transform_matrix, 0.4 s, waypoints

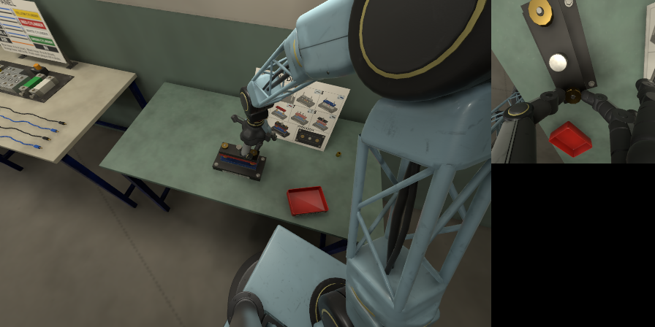R 407 456 144, 0 0 -100, 99 -11 0, 24, tips 0 -25 175, 30 109 169, 0 23 178, -30 108 169. Camera -3 239 821, 43 27 -86, 53 -85 0
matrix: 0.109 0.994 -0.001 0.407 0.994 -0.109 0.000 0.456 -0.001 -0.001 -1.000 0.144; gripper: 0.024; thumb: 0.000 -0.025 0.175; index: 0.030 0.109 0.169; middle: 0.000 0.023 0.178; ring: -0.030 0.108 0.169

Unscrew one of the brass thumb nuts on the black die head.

matrix: -0.627 0.779 -0.003 0.407 0.779 0.627 0.002 0.456 0.004 -0.001 -1.000 0.144; gripper: 0.009; thumb: 0.000 -0.014 0.172; index: 0.030 0.097 0.176; middle: 0.000 0.005 0.172; ring: -0.030 0.096 0.176
